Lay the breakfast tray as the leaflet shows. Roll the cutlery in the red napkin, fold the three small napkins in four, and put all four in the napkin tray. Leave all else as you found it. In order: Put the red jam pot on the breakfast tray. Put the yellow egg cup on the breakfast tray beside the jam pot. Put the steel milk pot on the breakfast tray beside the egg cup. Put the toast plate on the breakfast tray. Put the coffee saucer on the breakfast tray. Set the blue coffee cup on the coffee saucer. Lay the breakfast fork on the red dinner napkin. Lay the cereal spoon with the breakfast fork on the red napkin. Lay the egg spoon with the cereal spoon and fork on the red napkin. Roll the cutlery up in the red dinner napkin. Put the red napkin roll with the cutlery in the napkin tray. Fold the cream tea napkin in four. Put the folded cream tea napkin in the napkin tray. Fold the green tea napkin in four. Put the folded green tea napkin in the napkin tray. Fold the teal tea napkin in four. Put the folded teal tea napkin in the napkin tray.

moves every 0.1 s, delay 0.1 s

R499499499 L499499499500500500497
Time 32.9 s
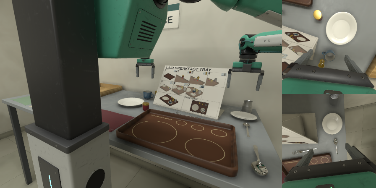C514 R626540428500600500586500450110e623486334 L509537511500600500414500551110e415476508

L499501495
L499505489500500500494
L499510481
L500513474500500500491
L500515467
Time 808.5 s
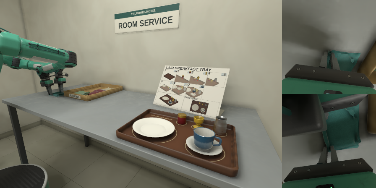C514 R305583560511599509588495453007e377505509 L318582584504600494588494453010e223515586

R503502496 L503503497500500500495
R503502496 L504503497500500500495
R502502496 L503503498500500500495
L502503499500500500495
R501502497
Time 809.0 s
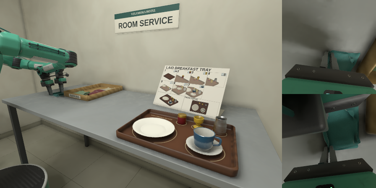C514 R306583559511599508588495454007e378505509 L319582583504600494588493453009e224516586

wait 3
R501497497 L502499498
R502493496 L503494498
R503489497500500501495 L503490498
R502488497 L503487497
R502488498 L502487497
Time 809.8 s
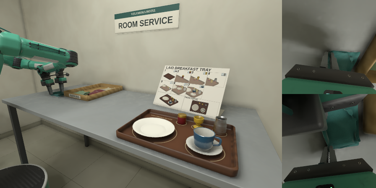C514 R307580559510599508588495454003e380503508 L320580583504600494588494453008e225514586

R502488498 L502487497
R503488498 L502488498
R503489498 L503488498
R502489498 L503488497
R502490498 L502489497
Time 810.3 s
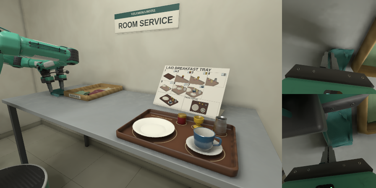C514 R308574558510599508588495454003e382500507 L321574582504600494588494453008e226512587

hold
R501497499
R500499499 L500499499
hold
R500499498 L501498499
R502494497 L503494498e505496501
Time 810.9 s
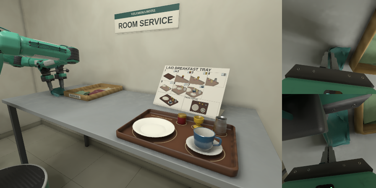C514 R308572558510599508588495454003e382499507 L321572582504600494588494453008e226511587

R505489496 L505489497e507493502
R506486496 L506486496
R506485496 L506485495
R506485496 L506485495
R506485496 L506485496
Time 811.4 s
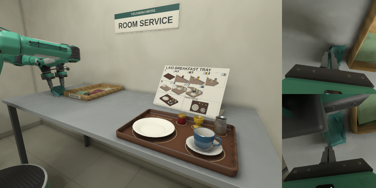C514 R311566557510599508588495454003e386495505 L324566580504600494588494453008e229508588

R506486496 L506485496
R506486496 L506486496
R506485496500500499500 L506485496499500500500
R506484496500500498500 L506485496498500499500
R505485496500500497500 L506485496
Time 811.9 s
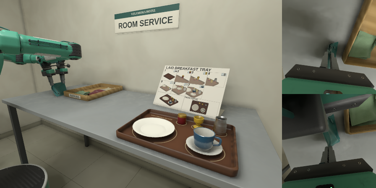C514 R314559555511599508588494454003e388491504 L327559579504600493588493453008e232505588

R505485496499500497500 L505485496499500498500
R505486496499500497500 L505486496499500498500
R504488496 L504488497498500499500
R502493497500500499500 L503493498
R501497499500500499500 L501496499
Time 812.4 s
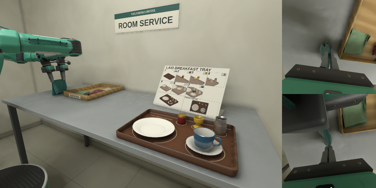C514 R317552554515599507588490454003e389486504 L330552577506599490588490454008e234503589

hold
R500499499
hold
hold
hold
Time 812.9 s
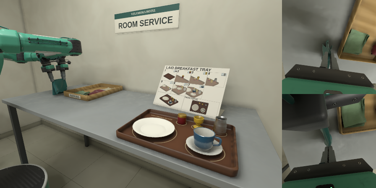C514 R317552554516599507588489454003e389486504 L330552577506599490588490454008e234503589

hold
hold
hold
hold
hold
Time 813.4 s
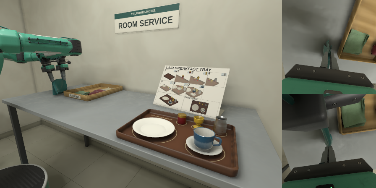C514 R317552554516599507588489454003e389486504 L330552577506599490588490454008e234503589

hold
hold
hold
hold
hold
